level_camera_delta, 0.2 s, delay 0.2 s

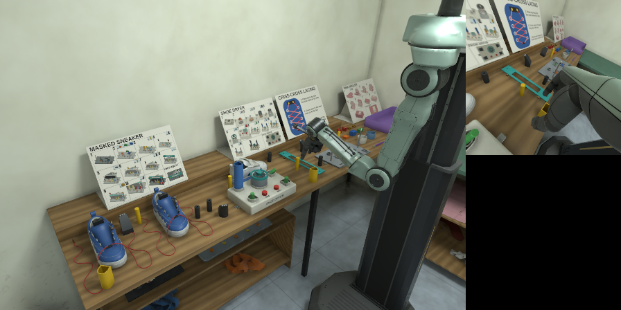R 377 770 1446, -24 95 18, 63 1 78, 39, tips 19 16 149, 19 96 150, 8 53 90, -13 49 80. Base. Camera 952, -1 47 88, 100 1 0

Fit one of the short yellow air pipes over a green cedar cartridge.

R555549520504527503501t500500500i500500500m500500500r500500500 B500500500
